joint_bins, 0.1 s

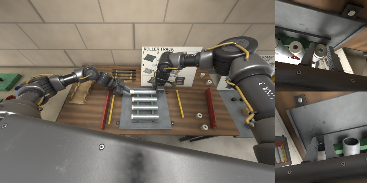R joints 89 3 -119 83 -61 3 71, 524 -59 49, 0 0 -100, -98 -17 0, 16. L joints 48 45 -68 103 -48 -3 49, 487 142 55, 12 -70 -71, 98 17 0, 31. Torso joints 820. Base. Head 10 57. Camera 119 13 662, 53 10 -84, 18 -98 0

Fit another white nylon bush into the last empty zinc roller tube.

128 128 128 128 128 128 128 38 128 126 128 128 128 126 129 1 128 128 128 128 128 128
